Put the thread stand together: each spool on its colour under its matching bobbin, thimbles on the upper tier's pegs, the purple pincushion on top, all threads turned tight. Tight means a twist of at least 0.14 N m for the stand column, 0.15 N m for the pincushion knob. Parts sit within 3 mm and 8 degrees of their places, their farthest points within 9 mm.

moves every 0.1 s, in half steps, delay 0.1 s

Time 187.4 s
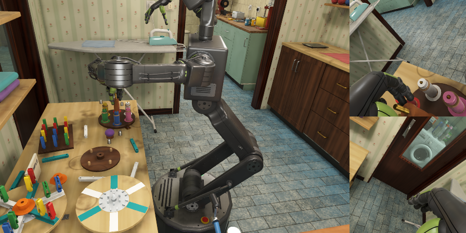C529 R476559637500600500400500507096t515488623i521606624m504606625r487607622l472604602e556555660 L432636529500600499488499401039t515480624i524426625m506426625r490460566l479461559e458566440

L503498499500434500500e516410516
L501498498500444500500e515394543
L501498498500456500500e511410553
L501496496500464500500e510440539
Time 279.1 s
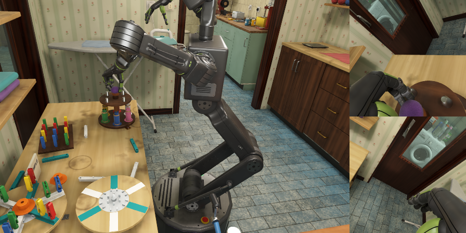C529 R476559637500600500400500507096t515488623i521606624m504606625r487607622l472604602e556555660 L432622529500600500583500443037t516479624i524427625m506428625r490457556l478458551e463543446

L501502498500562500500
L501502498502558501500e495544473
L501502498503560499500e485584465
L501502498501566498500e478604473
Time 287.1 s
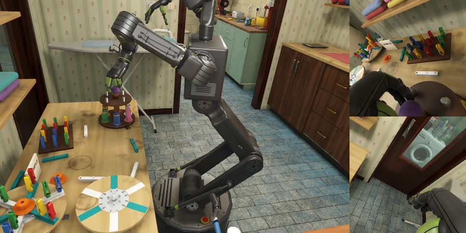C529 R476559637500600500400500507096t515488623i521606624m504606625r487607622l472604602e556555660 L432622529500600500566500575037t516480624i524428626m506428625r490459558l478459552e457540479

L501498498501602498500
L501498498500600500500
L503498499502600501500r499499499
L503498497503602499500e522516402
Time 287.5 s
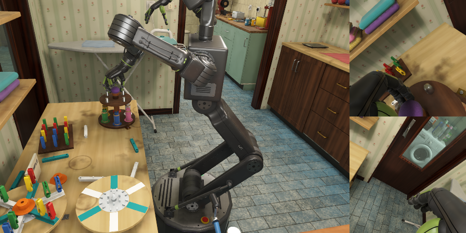C529 R476559637500600500400500507096t515488623i521606624m504606625r487607622l472604602e556555660 L432622529500600499599500516037t516480624i524428626m506428625r490458557l478458551e458542463

L501500496501602498500
L501498496500594500500
L503498497500578500500e519510452
L501500496501568498500
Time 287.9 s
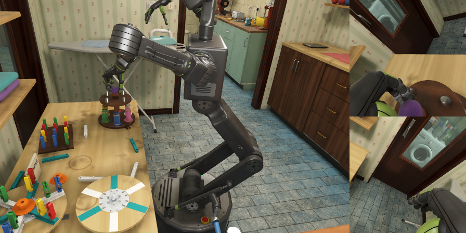C529 R476559637500600500400500507096t515488623i521606624m504606625r487607622l472604602e556555660 L432622529499600499578500438037t516480624i524428626m506428625r490458556l478458551e463546442

L501498496501562498500
L501498498503560499500e498536476
L501498498503560499500e488570475
L501498498501560498500e482590479
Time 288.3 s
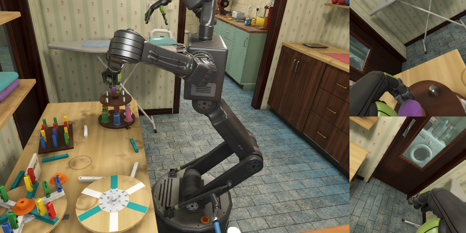C529 R476559637500600500400500507096t515488623i521606624m504606625r487607622l472604602e556555660 L432622529499600500540500409037t515480624i524428626m506428625r490458556l478458551e463555437

L501498498501568498500e475600498
L501498498500580500500
L501498498500588500500
L503498499500596500500
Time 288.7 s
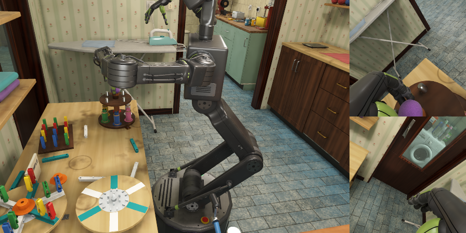C529 R476559637500600500400500507096t515488623i521606624m504606625r487607622l472604602e556555660 L432623529500600500495500400037t515480624i524428626m506428625r490458556l478458551e459569437

L503498499500600500500
L503498499500602500500e468510584
L503498499500604500500
L503496499499604502500e478498594
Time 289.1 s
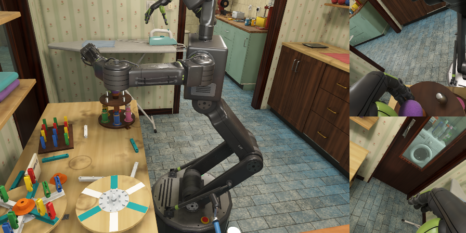C529 R476559637500600501400500507096t515488623i521606624m504606625r487607622l472604602e556555660 L432623529500600500422500438037t515480624i524428626m506428625r490458556l478458551e450576458

L501496498499602502500
L501498498499602502500e489476592
L503498499499602502500e499448582
L501496498499604504500t499486498i499508498r500499499e506436574
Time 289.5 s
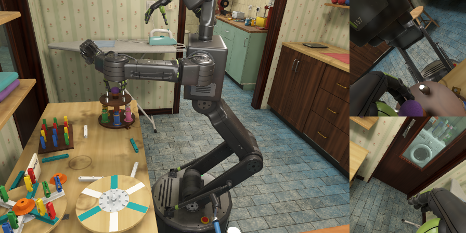C529 R476559637500600501400500507096t515488623i521606624m504606625r487607622l472604602e556555660 L432623529501600501400501501037t516480624i524428626m506428625r490458556l478458551e448574472

L501496498497594503500t499492499i499504499m500503499r500499500
L501496496497572501500t500499500i500501500m500501500r500501500e506474538
L501496496499546502500t500502500i500498500m500498500r500501500
L499498497499522504500t499504500i500496500m500496500
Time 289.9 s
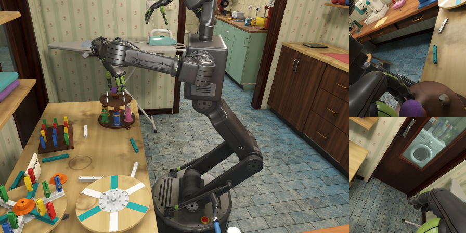C529 R476559637500600500400500507096t515488623i521606624m504606625r487607622l472604602e556555660 L432622529501600501425501567039t517481624i524427626m506428625r490458556l478458550e449564484

L499498497t499508500i500490500m500491500r500500502l500501501
Lt498507500l500501503
Lt499503500i500495500r500501506l501502506
Lr500501504l500501504
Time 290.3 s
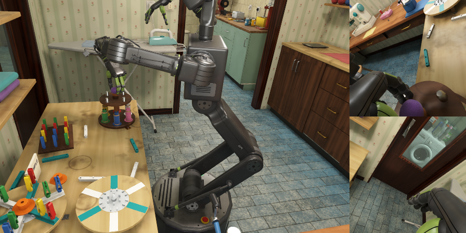C529 R476559637500600500400500507096t515488623i521606624m504606625r487607622l472604602e556555660 L432622529500600500429500571055t516488624i524418626m506420625r490458558l478459552e449564485

L501498496500500500500i500501500
Lr500500502l500500502
L503498497r500500502
Lr500500502
Lr500500502l501500502
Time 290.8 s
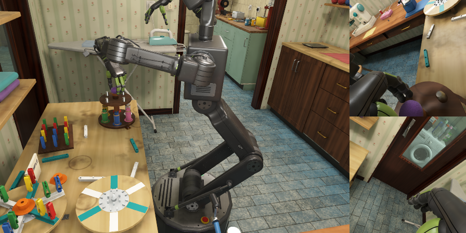C529 R476559637500600500400500507096t515488623i521606624m504606625r487607622l472604602e556555660 L432622529500600500429500571054t515488624i524418626m506419625r490459564l478460558e449564485

Lr500500502
L501498496500498500500r500500502
L501500496500484500500l500500501
L501500498500466500500l500501501e500500494
L501500498502438501500
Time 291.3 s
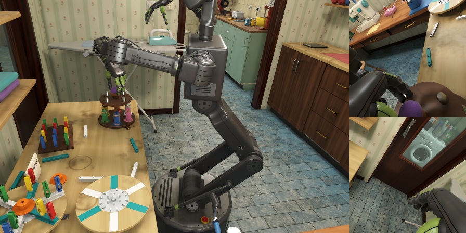C529 R476559637500600500400500507096t515488623i521606624m504606625r487607622l472604602e556555660 L432623529500600500421500561054t515488624i524418626m506419625r490459566l478461559e449564484

L501498496502414501500e497506459
L501500496500402500500
L503498497500398500500e501504430
L503498497500398500500
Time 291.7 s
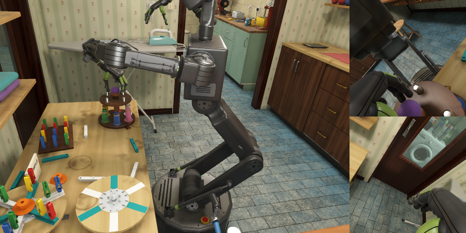C529 R476559637500600500400500507096t515488623i521606624m504606625r487607622l472604602e556555660 L432623528500600500400500494054t515488624i524418626m506419625r490459566l478461560e449566472

L503496497500398500500e514492412
L503498499502398501500e523480409
L503498499502398501500
L503498497502398501500e535470417
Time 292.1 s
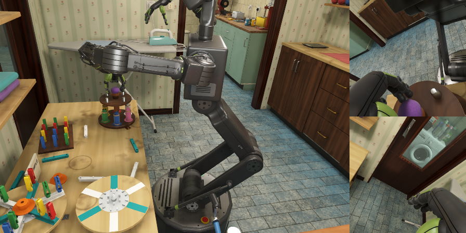C529 R476559637500600500400500507096t515488623i521606624m504606625r487607622l472604602e556555660 L432623528500600499427500432054t515488624i524418626m506419625r490459566l478461560e452564457

L501498496501400503500
L501498498499402502500
L503498499500406500500e540422478
L503496499502422501500
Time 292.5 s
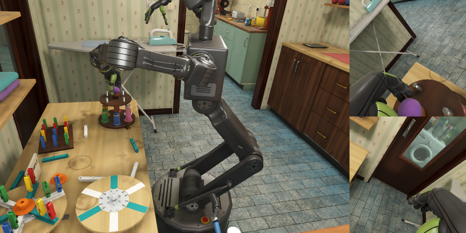C529 R476559637500600500400500507096t515488623i521606624m504606625r487607622l472604602e556555660 L432623528500600499502499400054t515488624i524418626m506419625r490459566l478461560e462550442

L503496499501440503500
L503498499500450500500
L501498498500452500500
L499498496500456500500e535414582
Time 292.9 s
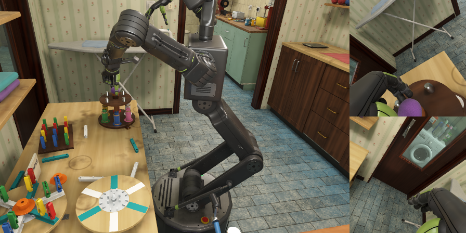C529 R476559637500600500400500507096t515488623i521606624m504606625r487607622l472604602e556555660 L432623529500600500539500408054t515488624i524418626m506419625r490459566l478461560e467536447

L501498496500466500500e523452550
L503500499500474500500e509482522
L501500498500476500500e502494507
L499498497502476501500
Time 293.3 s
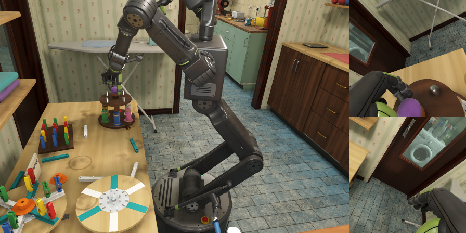C529 R476559637500600501400500507096t515488623i521606624m504606625r487607622l472604602e556555660 L433623528500600499561499421054t515488624i524418626m506419625r490459566l478461560e472524459

L498496499502476501500
L500498500500476500500
L500498500500476500500
L501498498500476500500
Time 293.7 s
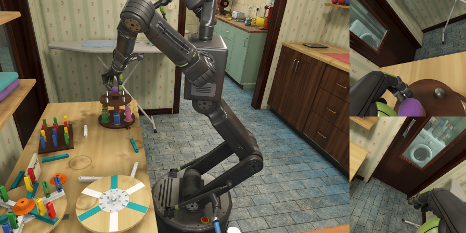C529 R476559637500600500400500507096t515488623i521606624m504606625r487607622l472604602e556555660 L432623529500600500575500434054t515488624i524418626m506419625r490459566l478461560e470527456

L501500498500456500500
L501500498499424502500e473526518
L500498500501404503500e461536533
L501498498502400501500
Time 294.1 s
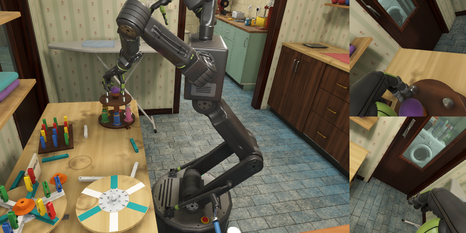C529 R476559637500600501400500507096t515488623i521606624m504606625r487607622l472604602e556555660 L432623528500600500595500470054t515488624i524418626m506419625r490459566l478461560e467530458

L501498498500398500500e469522576
L502498501500398500500e455556563
L503500499500398500500e456566559
L501502496499398497500
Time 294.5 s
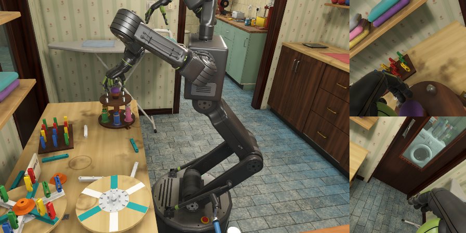C529 R476559637500600500400500507096t515488623i521606624m504606625r487607622l472604602e556555660 L432622529499600501584500554054t515488624i524418626m506419625r490459566l478461560e456542473

L503500499499398497500e490524571
L503498499500398500500t500499500i500501500m500501500e498514567
L503498499499398502500t500489500i500511500m500511500
L501498496500398500500t500495500i500502500m500502500e496520543
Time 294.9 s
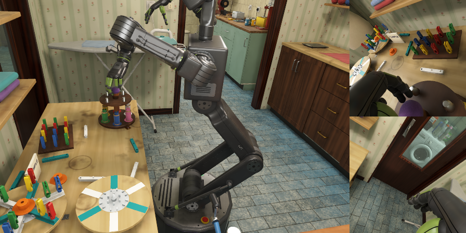C529 R476559637500600501400500507096t515488623i521606624m504606625r487607622l472604602e556555660 L432622529500600500531500595053t515487624i524419626m506419625r490459566l478461560e455545484

L501502496500414500500t500496500i500504499m500504500e514486551
L501500496500436500500i500503499e536452566
L501496498500460500500t500494499i499507499m500505499l501500499e535458552
L501494498502484501500t501488498i499508499m500506499r500500497l501500497
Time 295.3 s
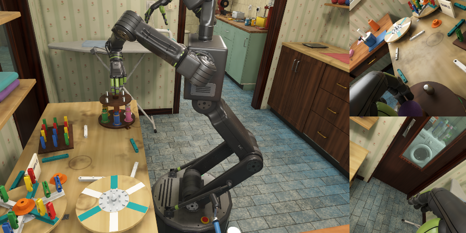C529 R476559637500600501400500507096t515488623i521606624m504606625r487607622l472604602e556555660 L432623528500600500472500596043t515483625i524426625m506425625r490459566l478461560e458542495

L501498496t501485497i499507499m500507498
L501498496500500500500i499507499m500505499r500500497
L501498496t501486498i499508499m500506499r500500497l501499497
hold
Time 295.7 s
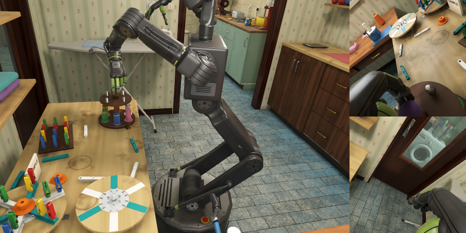C529 R476559637500600500400500507096t515488623i521606624m504606625r487607622l472604602e556555660 L432623529500600500469500595038t515481624i524428625m506428625r490459563l479461557e460540498

L503498497500512500500r500500497
L503498497500528500500r500499497l500500498e493506485
L503500497501552498500e479520463
L503500497501580498500r500499497l500500498e474526447
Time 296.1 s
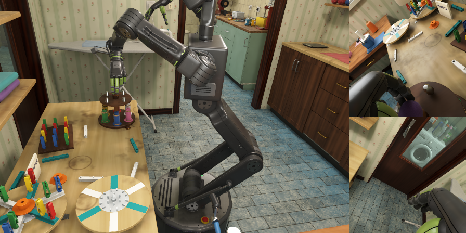C529 R476559637500600500400500507096t515488623i521606624m504606625r487607622l472604602e556555660 L432623529500600500490500600037t516481625i523429625m506429625r490459559l479460553e458542493

L501498496500598500500
L503498499500602500500
L503498499500602500500t500485497m500504499r500499499l500499499
L503500497500604500500e499496430
